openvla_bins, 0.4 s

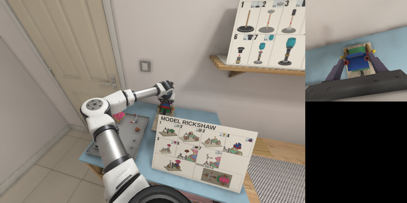R 104 0 777, 12 34 93, 97 15 -18, 70. Base. Head 9 38. Camera 627, 0 -79 -62

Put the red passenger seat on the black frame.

134 119 144 131 130 126 140 128 128 128 128 128
